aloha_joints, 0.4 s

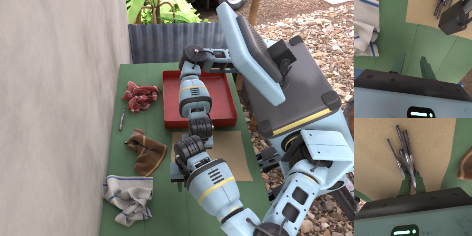R joints 137 -4 -100 94 -78 93 5, 409 49 29, 1 -26 -97, 100 0 1, 13. L joints 133 55 -85 117 100 -98 -27, 458 248 102, 0 -1 -100, -100 1 0, 40. Torso joints 288. Base. Camera 522 737 974, -4 -68 -73, -100 6 0
[2.326, 0.958, -1.479, 2.046, 1.752, -1.714, -0.470, 0.36, 2.383, -0.063, -1.751, 1.642, -1.354, 1.625, 0.091, 0.12, 0.288, 0.000, 0.000, 0.000]

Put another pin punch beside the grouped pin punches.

[2.326, 0.957, -1.479, 2.045, 1.752, -1.715, -0.471, 0.36, 2.380, -0.060, -1.755, 1.644, -1.357, 1.620, 0.099, 0.10, 0.288, 0.000, 0.000, 0.000]
